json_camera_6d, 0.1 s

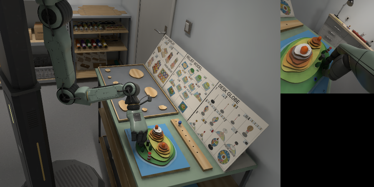R -4 239 1213, -7 87 49, 29 49 -82, 7, tips 20 37 148, 22 73 150, 8 54 76, -14 52 68. Base. Camera 904, 8 -84 -54
{"arm": {"position": [-0.004, 0.239, 1.213], "rotation": [0.953, -0.086, 0.290, 0.293, 0.492, -0.820], "gripper": 0.007, "thumb": [0.020, 0.037, 0.148], "index": [0.022, 0.073, 0.150], "middle": [0.008, 0.054, 0.076], "ring": [-0.014, 0.052, 0.068]}, "base": [0.000, 0.000, 0.000]}

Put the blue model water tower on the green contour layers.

{"arm": {"position": [-0.004, 0.230, 1.208], "rotation": [0.953, -0.086, 0.290, 0.293, 0.492, -0.820], "gripper": 0.011, "thumb": [0.020, 0.034, 0.148], "index": [0.021, 0.077, 0.150], "middle": [0.008, 0.054, 0.078], "ring": [-0.014, 0.051, 0.071]}, "base": [0.000, 0.000, 0.000]}
